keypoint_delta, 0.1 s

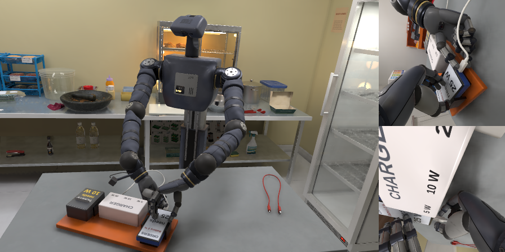R -49 620 789, 80 9 -59, 2 98 17, 6, tips 15 32 124, 17 62 125, 7 45 70, -10 40 64, -21 40 57. L -47 595 709, -16 81 -56, 96 1 -26, 33, tips 15 -24 124, 21 -73 126, 4 -70 125, -13 -71 122, -28 -73 109. Base. Camera 666, 2 35 93, 100 -6 0

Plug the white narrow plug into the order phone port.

R490499505499494499499507501t500496500i498505500m500500503r500500502l500500501 L500499499508500500499501503t500500500i502491500m500500500r500500500l500500500 B500500500
